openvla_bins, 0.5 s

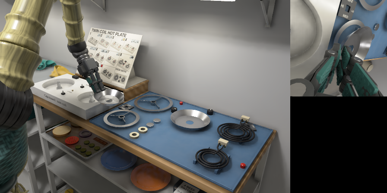R -220 -35 1194, 45 89 0, 63 -32 -71, 6. Base. Camera 1444, 0 -91 -41

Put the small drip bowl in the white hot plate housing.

65 89 178 133 125 134 0 128 128 128
